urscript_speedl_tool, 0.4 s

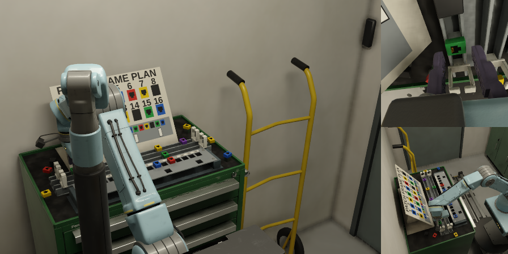R -385 826 1340, 0 100 0, 51 0 -86, 33. Base. Camera 886, 1 46 89, 100 -1 0

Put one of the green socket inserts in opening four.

speedl(in_tool([-0.001, 0.003, 0.044, 0.00, 0.00, 0.02]), a=5)
rq_move(139)
set_base([0.000, 0.000, 0.000])
